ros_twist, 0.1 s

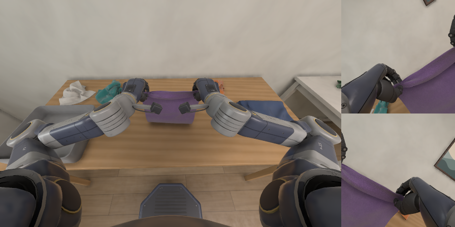R 475 -107 1096, 54 10 -83, 84 -1 54, 2, tips 17 45 121, 21 61 125, 4 62 125, -12 57 122, -27 59 109. L 475 105 1095, 54 -10 -84, -84 0 -54, 6, tips 17 -42 121, 21 -64 126, 4 -64 124, -13 -59 121, -28 -61 109. Base. Head 0 52. Camera 109 0 1427, 62 0 -79, 0 -100 0

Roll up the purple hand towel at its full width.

right_twist: {linear: {x: -0.068, y: 0.003, z: 0.124}, angular: {x: 0.01, y: -0.19, z: -0.02}}
right_gripper: {position: 0.000}
right_thumb: {thumb_x: 0.000, thumb_y: 0.000, thumb_z: 0.000}
right_index: {index_x: 0.000, index_y: 0.000, index_z: 0.000}
right_middle: {middle_x: 0.000, middle_y: 0.000, middle_z: 0.000}
right_ring: {ring_x: 0.000, ring_y: 0.000, ring_z: 0.000}
right_little: {little_x: 0.000, little_y: 0.000, little_z: 0.000}
left_twist: {linear: {x: -0.058, y: -0.002, z: 0.131}, angular: {x: -0.02, y: -0.17, z: 0.02}}
left_gripper: {position: 0.000}
left_thumb: {thumb_x: 0.000, thumb_y: 0.000, thumb_z: 0.000}
left_index: {index_x: 0.000, index_y: 0.000, index_z: 0.000}
left_middle: {middle_x: 0.000, middle_y: 0.000, middle_z: 0.000}
left_ring: {ring_x: 0.000, ring_y: 0.000, ring_z: 0.000}
left_little: {little_x: 0.000, little_y: 0.000, little_z: 0.000}
cmd_vel: {linear: {x: 0.000, y: 0.000}, angular: {z: 0.00}}
head: {pan: 0.00, tilt: 0.00}
